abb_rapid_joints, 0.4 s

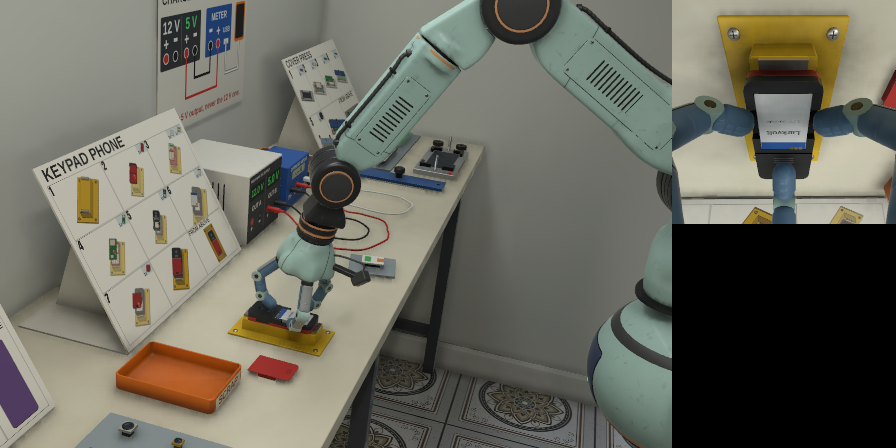R joints -20 42 99 -14 21 -36, 524 190 36, 22 3 -98, 36 93 11, 46, tips 0 -31 133, 27 15 133, -27 16 133. Torso joints 284. Base. Camera 17 1185 654, 37 -85 -38, -90 -44 9
MoveAbsJ [-20.1,41.5,98.5,-13.7,21.2,-36.3], vmax, fine, tool0;
g_MoveTo 45.9;
Set_thumb [0.0,-31.3,132.7];
Set_index [26.6,15.3,132.6];
Set_middle [-26.7,15.5,132.6];
Set_torso [284.0];
Set_base [0.0,0.0,0.0];

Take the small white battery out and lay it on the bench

MoveAbsJ [-20.1,41.6,98.5,-13.8,21.2,-36.2], vmax, fine, tool0;
g_MoveTo 36.4;
Set_thumb [0.0,-27.3,132.7];
Set_index [22.6,13.3,132.6];
Set_middle [-22.7,12.5,132.6];
